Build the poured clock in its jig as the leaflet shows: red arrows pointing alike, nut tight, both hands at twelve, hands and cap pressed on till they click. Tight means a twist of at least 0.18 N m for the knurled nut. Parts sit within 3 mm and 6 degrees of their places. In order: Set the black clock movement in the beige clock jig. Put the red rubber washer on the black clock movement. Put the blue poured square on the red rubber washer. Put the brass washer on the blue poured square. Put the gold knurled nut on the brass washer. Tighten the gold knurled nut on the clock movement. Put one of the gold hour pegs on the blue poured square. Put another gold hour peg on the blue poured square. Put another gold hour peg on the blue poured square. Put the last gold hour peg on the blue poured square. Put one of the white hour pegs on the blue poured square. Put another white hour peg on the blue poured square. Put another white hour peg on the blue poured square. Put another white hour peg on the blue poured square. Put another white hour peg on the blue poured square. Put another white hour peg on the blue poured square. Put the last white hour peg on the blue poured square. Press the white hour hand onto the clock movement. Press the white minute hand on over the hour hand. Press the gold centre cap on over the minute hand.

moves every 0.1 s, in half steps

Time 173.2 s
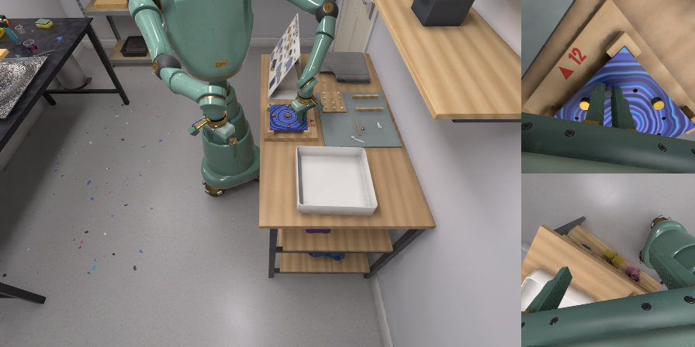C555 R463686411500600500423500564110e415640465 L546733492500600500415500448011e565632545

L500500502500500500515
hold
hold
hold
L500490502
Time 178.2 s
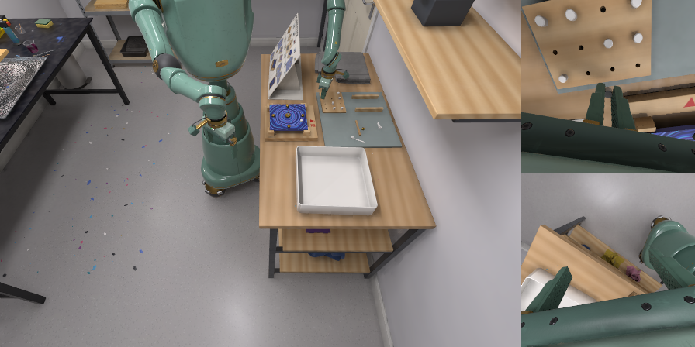C555 R463686411500600500423500564110e415640465 L577732533500600500459500409011e575623583

L441474414500530500500
L433476406500534500500
L428476405500536500500
L426478403500538502500e487502410
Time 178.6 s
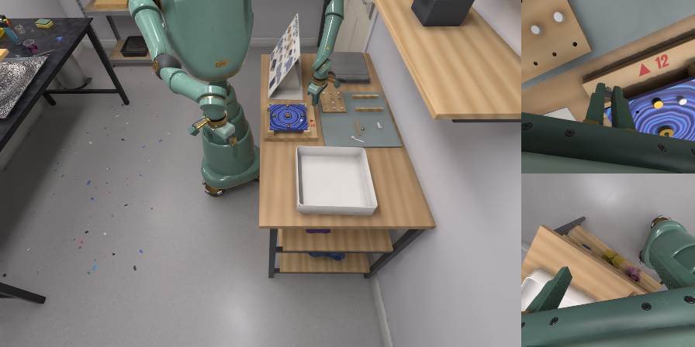C555 R463686411500600500423500564110e415640465 L562727514500600500438500422011e574625569

L431482410500536502500
L433486416500534500500
L437488426500528500500
L444492434498522500500
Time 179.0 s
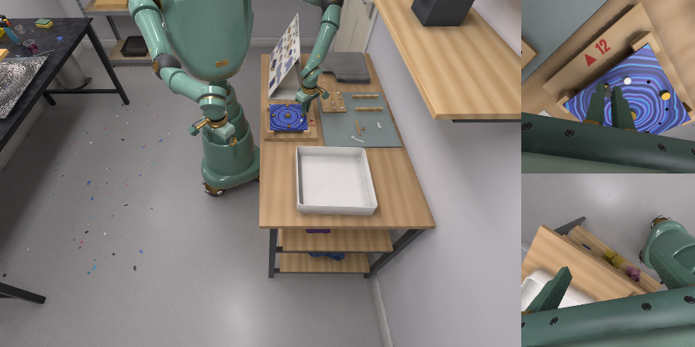C555 R463686411500600500423500564110e415640465 L549724496500600500421500438011e570625552

L452496442498518500500
L458502449500516500500
L467508461500512500500
L475516471500508500500
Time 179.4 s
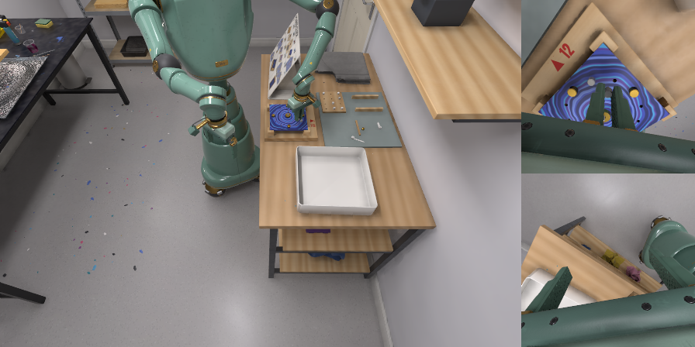C555 R463686411500600500423500564110e415640465 L540726486500600501415501447011e564628541

L487518484498504500500
L496518496
L500512502
hold
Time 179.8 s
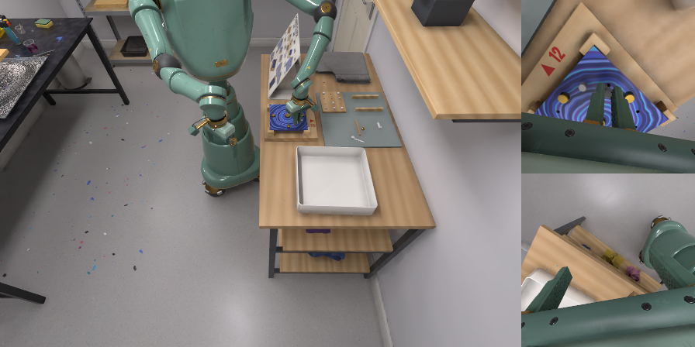C555 R463686411500600500423500564110e415640465 L539729485500600500415500448011e562631539

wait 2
L500500500
L500502500
L498506500
L498508500
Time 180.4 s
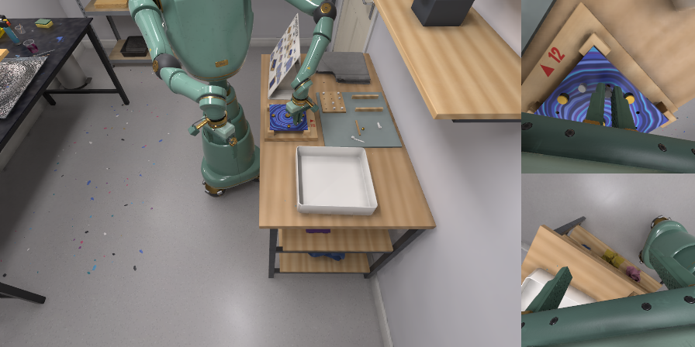C555 R463686411500600500423500564110e415640465 L539730485500600500415500448011e562631539

L498508500
L500510500
L500510500
L500510502
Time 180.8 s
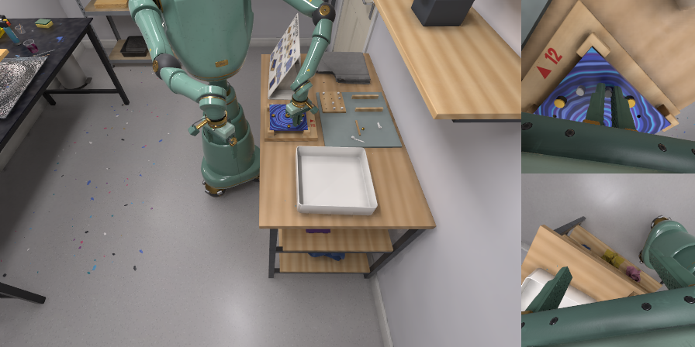C555 R463686411500600500423500564110e415640465 L539732485500600500415500448011e561633538

L500508502
hold
hold
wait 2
L500500500500500500515
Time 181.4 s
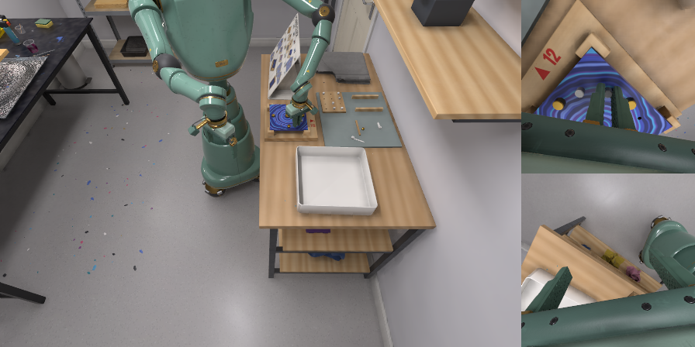C555 R463686411500600500423500564110e415640465 L539733485500600500415500448011e561633538

hold
hold
hold
L500490504
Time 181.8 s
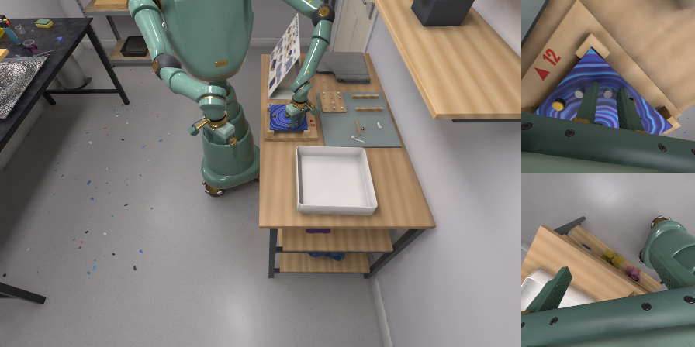C555 R463686411500600500423500564110e415640465 L539733485500600500415500448026e560634538

L504474508500498500500
L517464525500494500500e525468523
L536466551500486500500
L555476576502480500500
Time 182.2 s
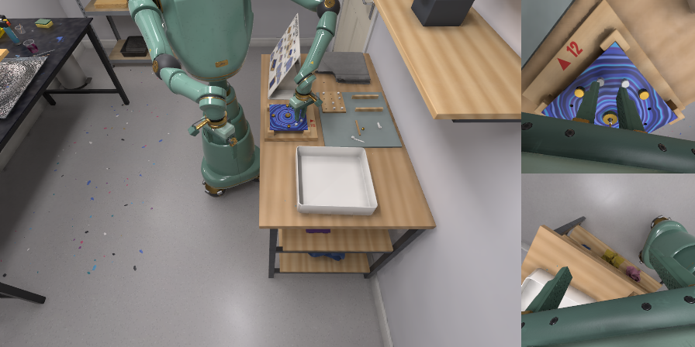C555 R463686410500600500423500564110e415640465 L545726492501600500419500442026e565628544

L567484596502472500500
L572490605500468500500
L574496609500464500500
L572502611502462500500
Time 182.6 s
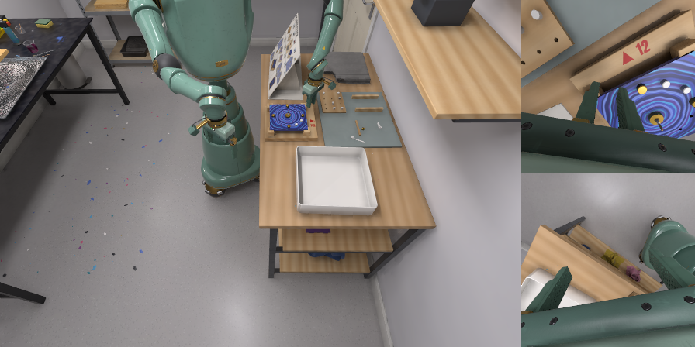C555 R463686411500600500423500564110e415640465 L560725514500600500435500424026e574624565

L570506612502462500500
L566508608500466500500
L562510604500468500500
L553512592500474500500
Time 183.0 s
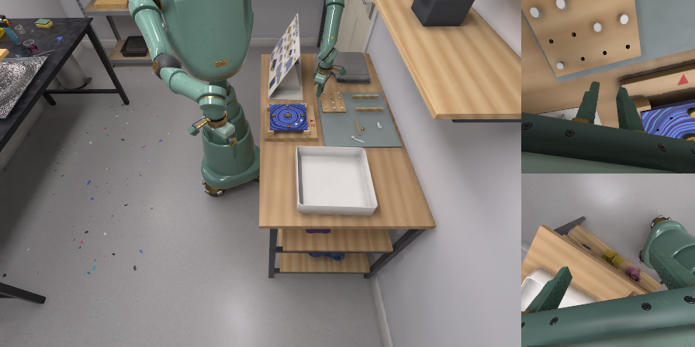C555 R463686411500600500423500564110e415640465 L574727537500600500456500410026e575621586

L547514584502478500500
L537516569502484500500
L530518557500488500500
L519520539500492500500
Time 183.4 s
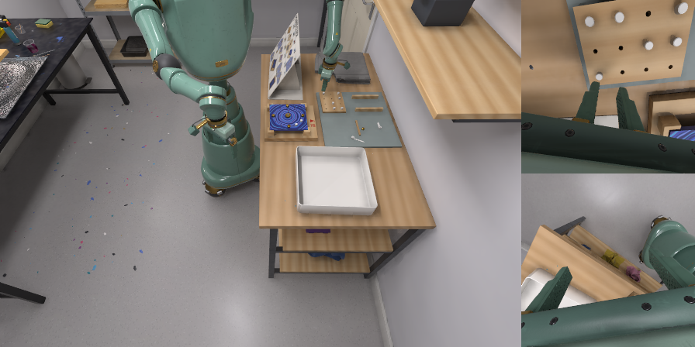C555 R463686411500600500423500564110e415640465 L582731551500600500466500406026e574620595

L513522524500494498500
L504518512
hold
hold
hold
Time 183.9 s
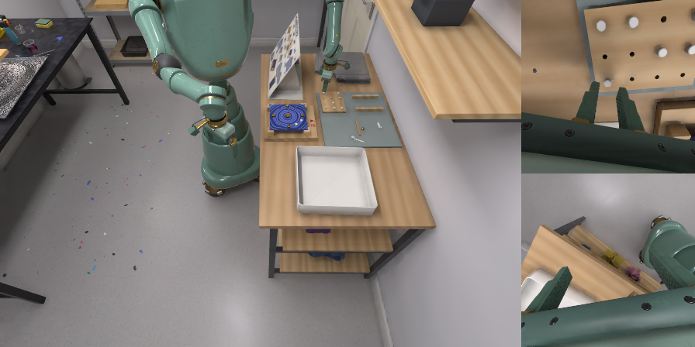C555 R463686411500600500423500564110e415640465 L583734553500600500468500405026e574620595

L500512500
L500524502
L500528502
L500526500
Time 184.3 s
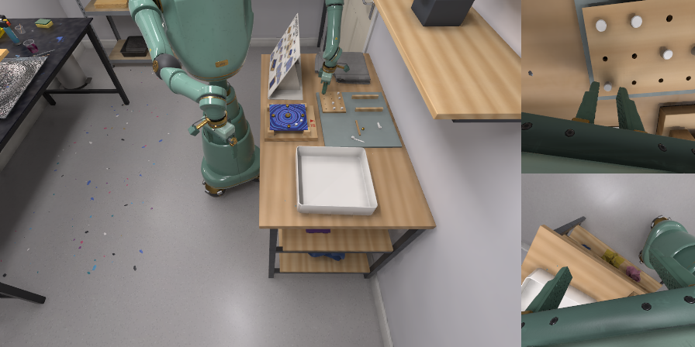C555 R463686411500600500423500564110e415640465 L583738553500600500468500405026e574623592

L498520500
L498514502
L500508502
hold
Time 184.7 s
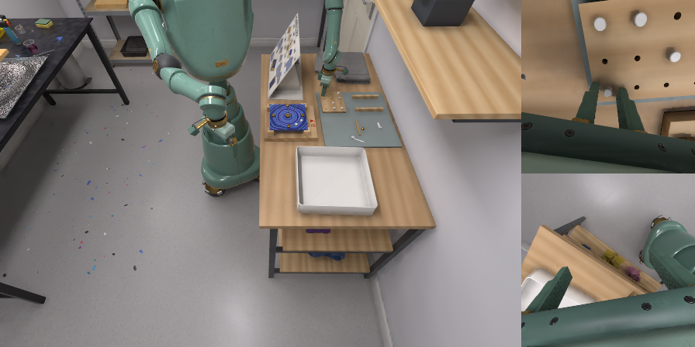C555 R463686411500600500423500564110e415640465 L583742553500600500468500405026e574625590

hold
hold
L498498500500500500480
hold
hold
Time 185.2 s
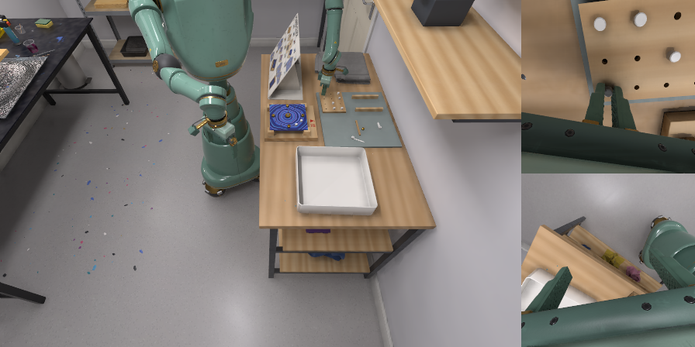C555 R463686411500600500423500564110e415640465 L582742553500600500468500405011e574625590

hold
L500492500
L500478500
L494464488500504500500
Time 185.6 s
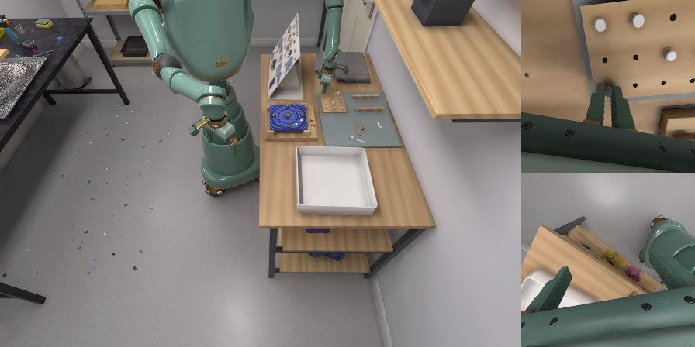C555 R463686411500600500423500564110e415640465 L582739553500600500468500405011e574623591

L483458469500508500500
L470456447500514500500
L455458426500520502500
L445462408500526502500
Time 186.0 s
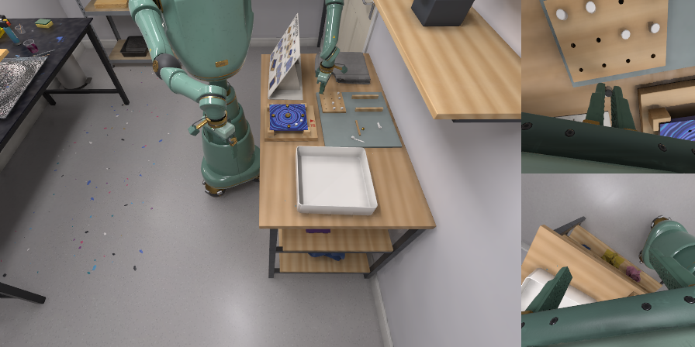C555 R463686411500600500423500564110e415640465 L577730542500600500459500409011e574621591

L436464398500532500500
L428466395500536500500e503506420
L424468395500538500500e499506408
L418472395500540500500e495504404
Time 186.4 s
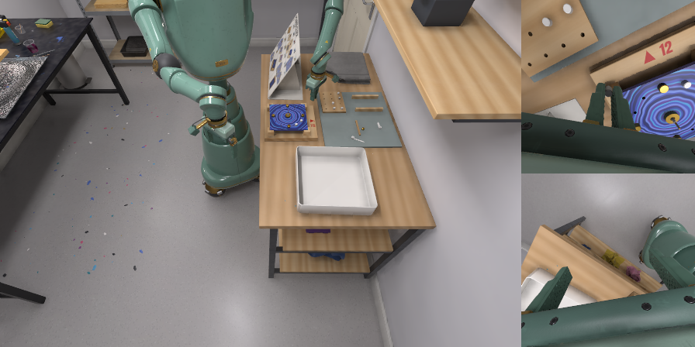C555 R463686411500600500423500564110e415640465 L560722518500600500434500425011e575622575

L414478399500540502500
L413484407500538502500
L411490415500536500500
L413498425498532500500
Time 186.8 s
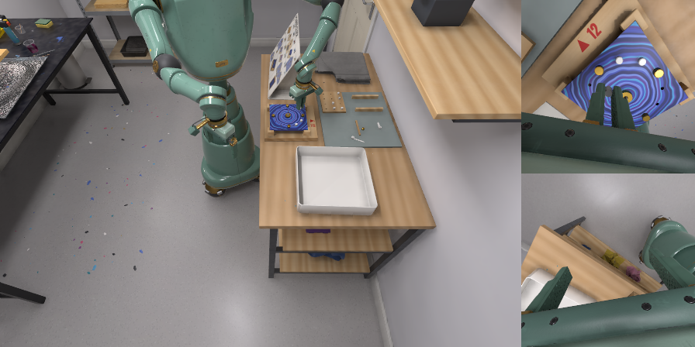C555 R463686411500600500423500564110e415640465 L541720498500600501416501446011e571625554

L418504437498526500500
L426510449500522502500
L434516456500518502500
L447522468498514500500e464516451
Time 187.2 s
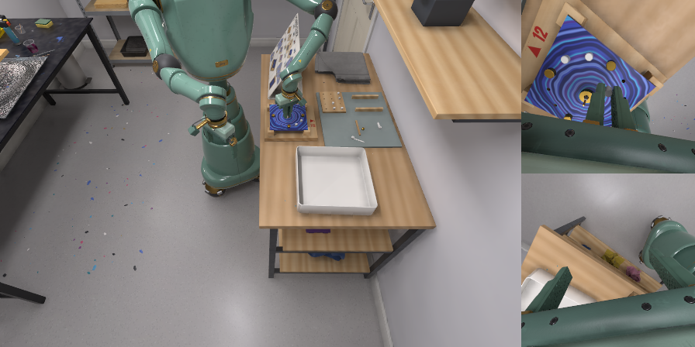C555 R463686411500600500423500564110e415640465 L526722487500600501409500459011e562629539

L457528480498510500500
L474528489498506500500
L488526496
L498518500500502500500
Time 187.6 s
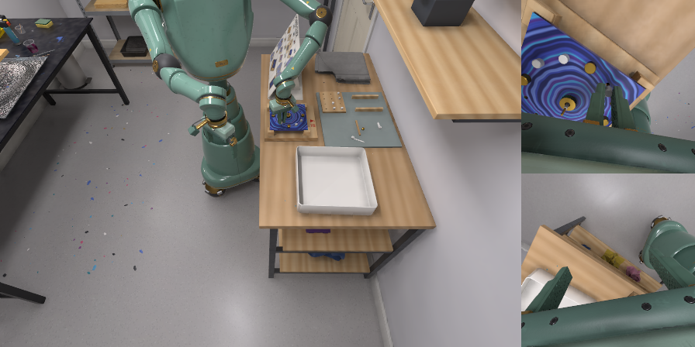C555 R463686411500600500423500564110e415640465 L521728485500600500407500463011e557633533

hold
L500500500
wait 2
L500500502
L498504504
L498506504
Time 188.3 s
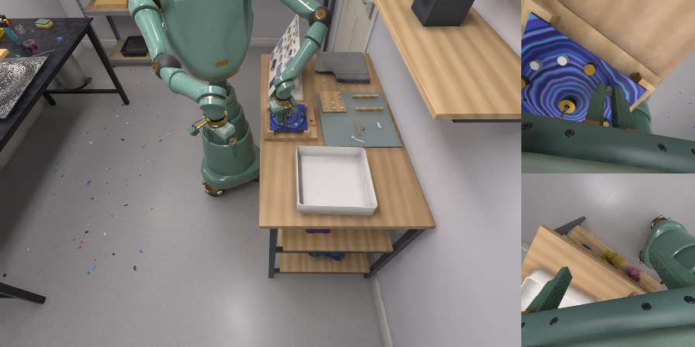C555 R463686411500600500423500564110e415640465 L521729485500600500407500464011e557634533

L498508502
L498510500
L500510500
L500510500
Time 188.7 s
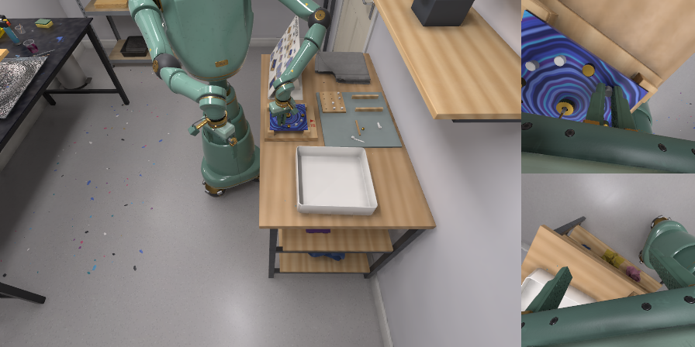C555 R463686411500600500423500564110e415640465 L521731485500600501407500464011e556635533

L500514500
L500508500
hold
hold
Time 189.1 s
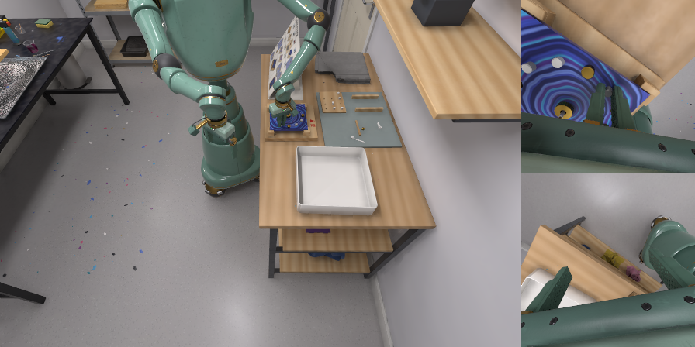C555 R463686411500600500423500564110e415640465 L521733485500600501407500464011e556636533

L500500500
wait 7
L500500500500500500515
hold
hold
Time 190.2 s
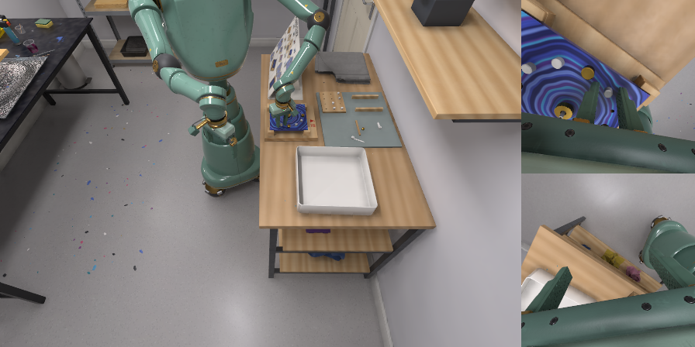C555 R463686411500600500423500564110e415640465 L521733485500600501407500464026e556636533

hold
L500494502
L504480504500498500500
L514468509498492500500
L543468522498484500500
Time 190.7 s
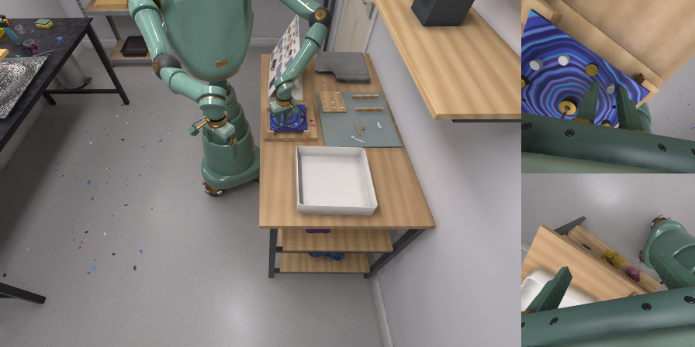C555 R463686410500600500423500564110e415640465 L522729486500600500408500461026e558634535

L571476539500474500500
L598486550502464500500
L610494558502454500500
L612498562500450500500
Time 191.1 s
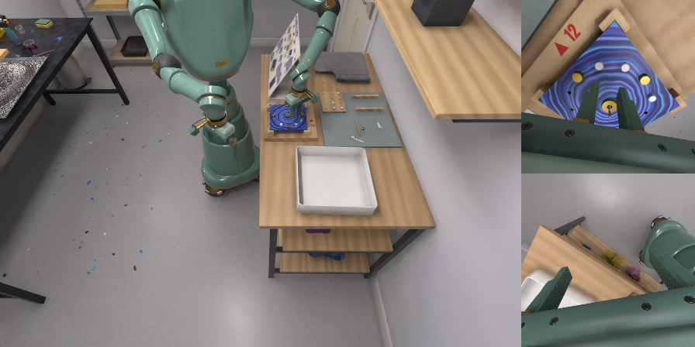C555 R463686411500600500423500564110e415640465 L541726496500600500420500439026e568629549

L614502564500446498500
L616504564502444498500e525482571
L614506562502446500500e518482561
L608506558500450500500
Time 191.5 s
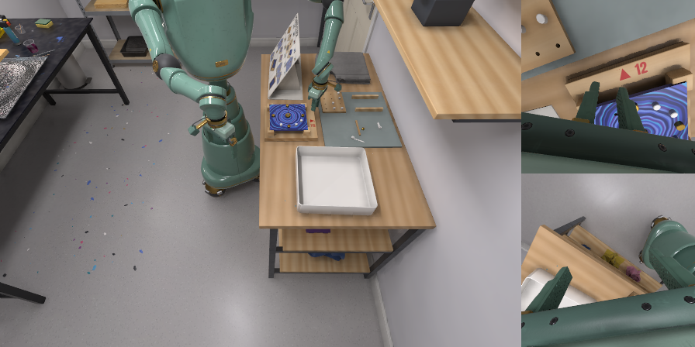C555 R463686411500600500423500564110e415640465 L566727509499600500451500413026e573626565

L598508552500456498500
L586512547502464498500
L576514541502472498500
L561514532500478498500
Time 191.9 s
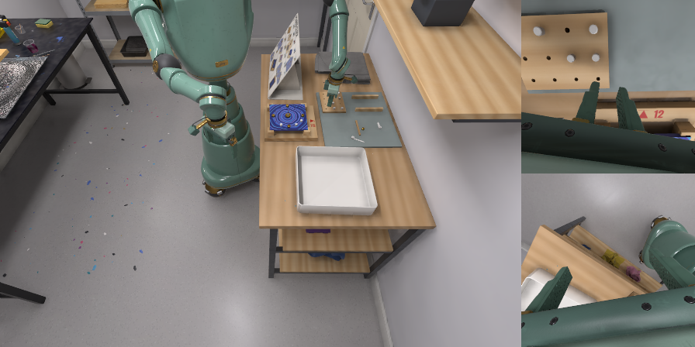C555 R463686411500600500423500564110e415640465 L585729519500600500476500403026e574626572

L547518524500484500500
L529520515500490500500
L514520507
L506512504500498498500
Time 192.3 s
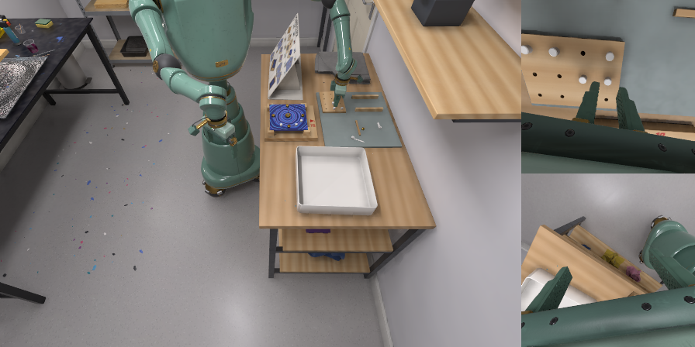C555 R463686411500600500423500564110e415640465 L592734523499600500484500401026e573629572

hold
hold
hold
L498512500
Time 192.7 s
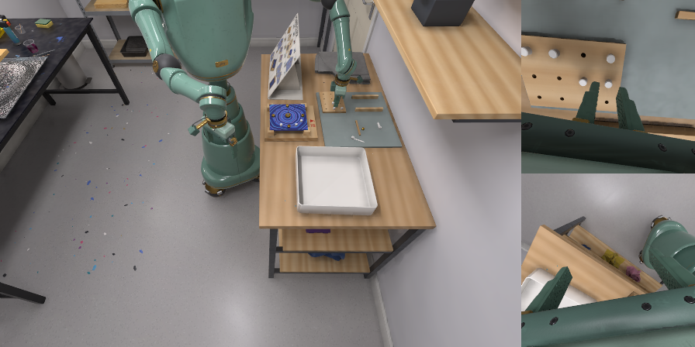C555 R463686411500600500423500564110e415640465 L592734523500600500485500401026e573629572

L496524498
L496528498
L498524500
L498520502
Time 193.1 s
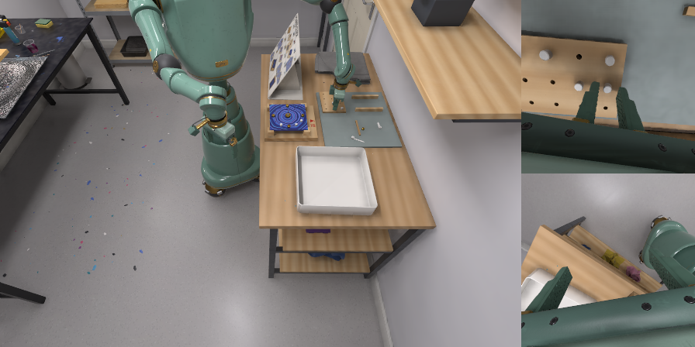C555 R463686411500600500423500564110e415640465 L592739522500600500485500401026e572633569

L498514502
L500508500
hold
hold
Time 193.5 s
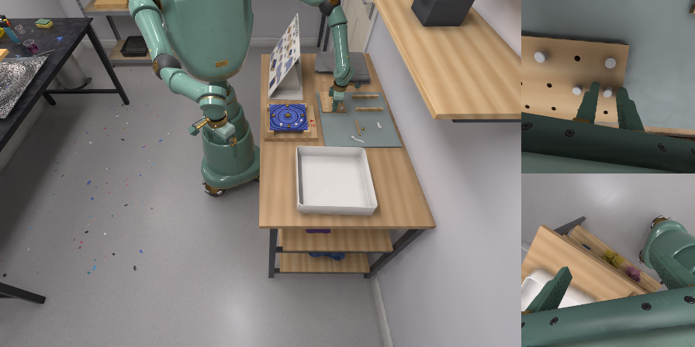C555 R463686411500600500423500564110e415640465 L592742523500600500485500401026e572634569

hold
L500498500500500500481
hold
hold
hold
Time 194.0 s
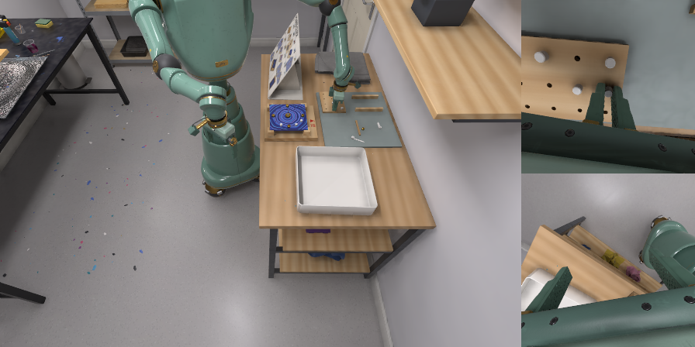C555 R463686411500600500423500564110e415640465 L592742523500600500485500401011e572634569

L500492500
L498480500
L488470494500506500500e506474510
L471466485498512500500e508472506
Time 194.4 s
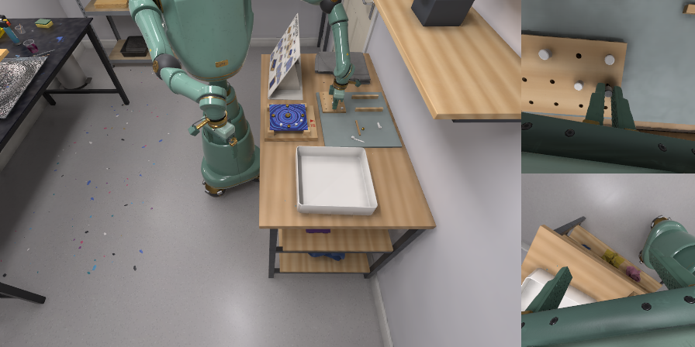C555 R463686411500600500423500564110e415640465 L591738522500600500484500401011e573632570

L449466476500520502500
L431466466500528502500
L416466455500538500500
L406466447500546500500
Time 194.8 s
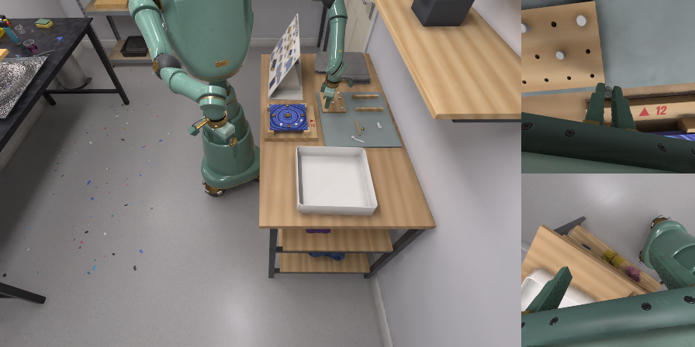C555 R463686411500600500423500564110e415640465 L577731515500600500464500407011e573627569

L398466444500552502500
L394468446500556502500e492492450
L390472450500558502500e488492442
L388476454500556502500
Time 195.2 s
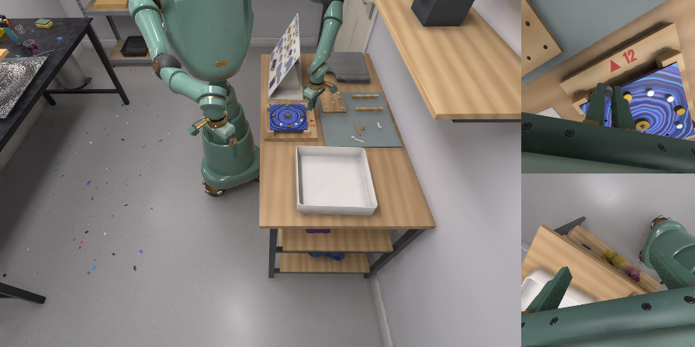C555 R463686411500600500423500564110e415640465 L555724504500600500430500428011e572626559

L388484460500554500500
L395490466500550500500
L403496471500542502500
L411502477500536502500
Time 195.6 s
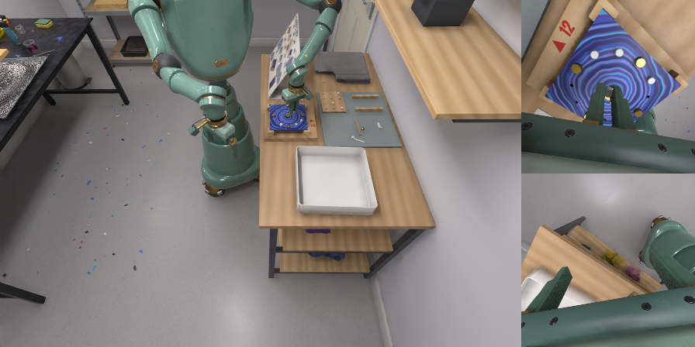C555 R463686411500600500423500564110e415640465 L533722496500600500409500459011e567628546

L423506483500530502500
L431510486498524500500
L444514488498518500500
L458518494500512500500
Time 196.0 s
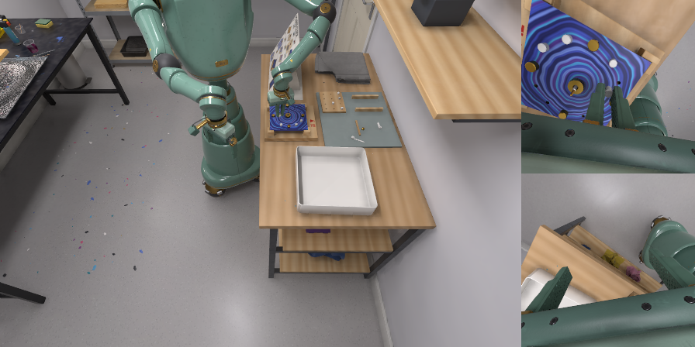C555 R463686411500600500423500564110e415640465 L518724492500600500403500476011e560631537

L474520497500508502500
L488522498
L496516500
hold
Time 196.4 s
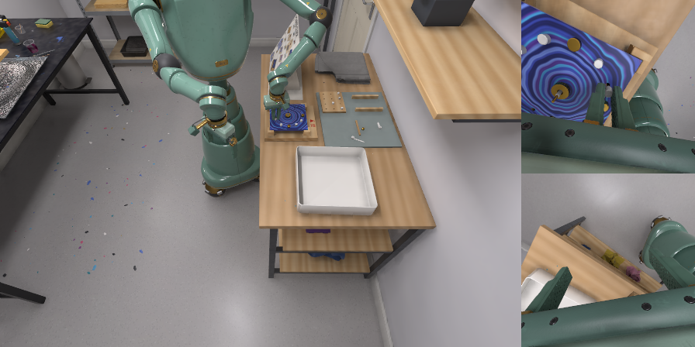C555 R463686411500600500423500564110e415640465 L514729492499600500402499480011e558635535

L500500500
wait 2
L500502502
L500504502e498496494
L500506502e498498494
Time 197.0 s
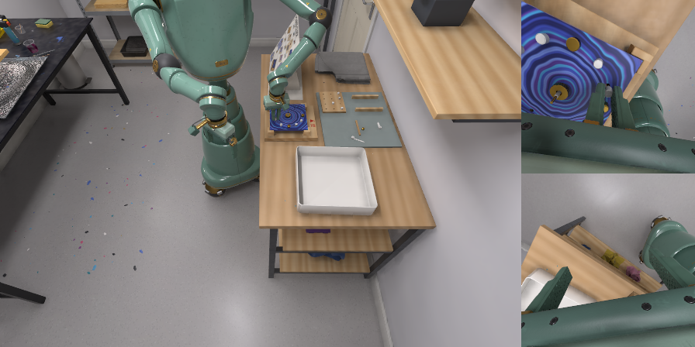C555 R463686411500600500423500564110e415640465 L514729492499600500402499480011e558635535

L500508500
L500510502
L500510502
L500510500
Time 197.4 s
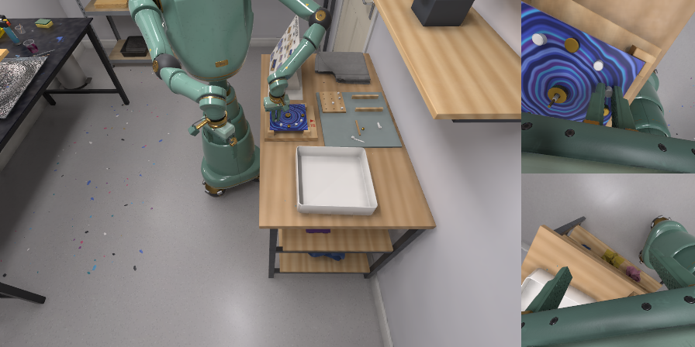C555 R463686411500600500423500564110e415640465 L515731492499600500402500480011e557636534

L500510500
L500510500
hold
hold
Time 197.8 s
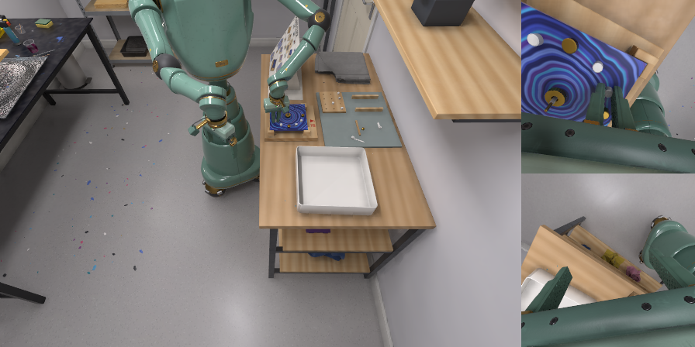C555 R463686411500600500423500564110e415640465 L515733492499600500402499480011e556637534

hold
L500500500500502498515
hold
L498500500500500500500
hold
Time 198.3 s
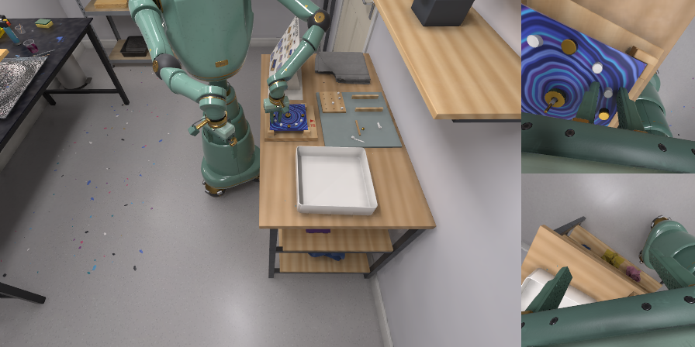C555 R463686411500600500423500564110e415640465 L514733492500600500402500480026e556637534

L502490502500498500500
L506472500500496500500
L526464501500490500500
L558466502500482500500
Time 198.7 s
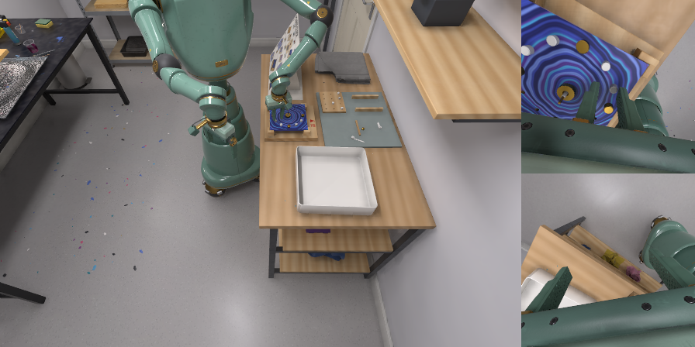C555 R463686411500600500423500564110e415640465 L518728492500600500403500475026e559634536

L586474509500472500500
L607480518500462500500
L617488532500452500500
L622496542500448498500
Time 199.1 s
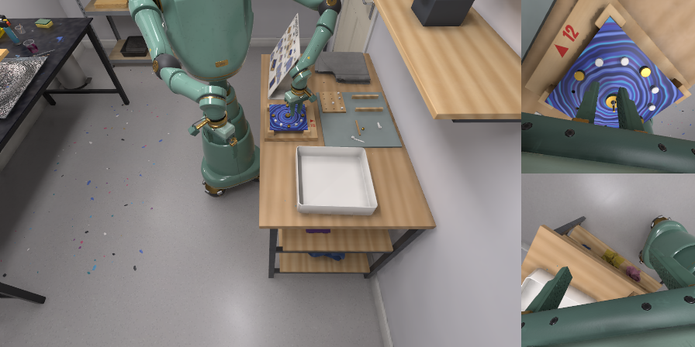C555 R463686411500600500423500564110e415640465 L541724497500600500415499447026e567629548

L618500552502444498500
L612504560502444500500
L608506566500444500500e521484569
L605508572500446498500
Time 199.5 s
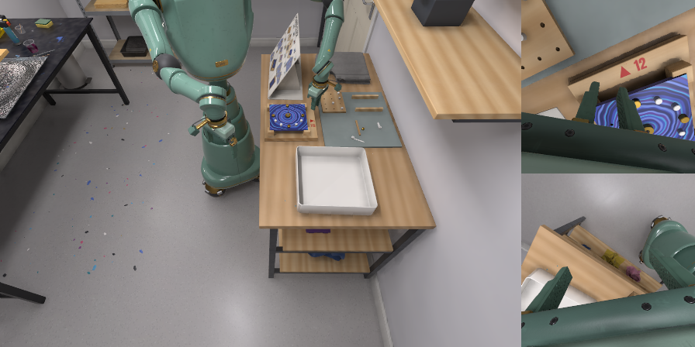C555 R463686411500600500423500564110e415640465 L566725509499600500443499418026e573626564

L595510571500450498500
L587512573502454498500
L578512567500460498500
L566514560500470500500
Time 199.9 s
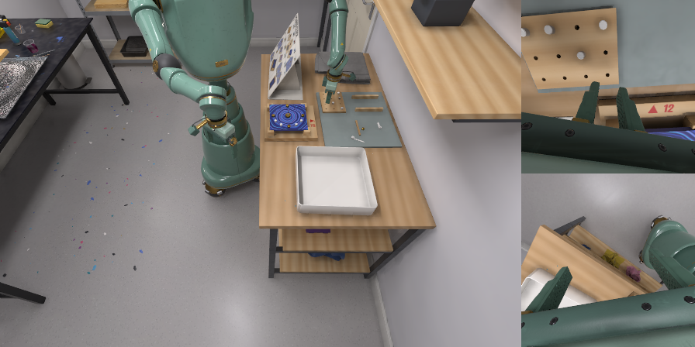C555 R463686411500600500423500564110e415640465 L584728524500600500472500404026e575624576

L552516550500478500500
L542518543500482498500
L529518531500486498500
L517520519500492500500
